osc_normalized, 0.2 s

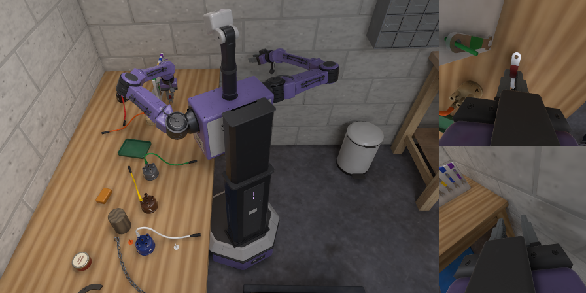R 549 -410 155, 85 33 -42, 37 -93 0, 36. L 561 139 70, 14 2 -99, -27 -96 -6, 14. Base. Camera -883 459 1186, 62 -26 -74, -44 -90 -6

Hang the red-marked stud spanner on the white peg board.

[0.000, 0.000, 0.000, 0.000, 0.000, 0.000, 0.23, -0.005, -0.101, 0.039, 0.111, -0.085, 0.180, 0.81, 0.000, 0.000, 0.000]
